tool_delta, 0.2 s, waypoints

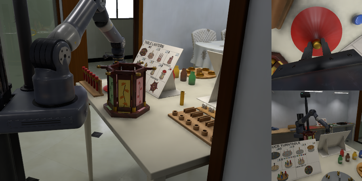R -99 420 1396, 0 100 1, 9 -1 100, 27. Base. Camera 483, 0 33 94, 100 -1 0

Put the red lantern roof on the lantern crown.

R500501449501500500490 B500500500
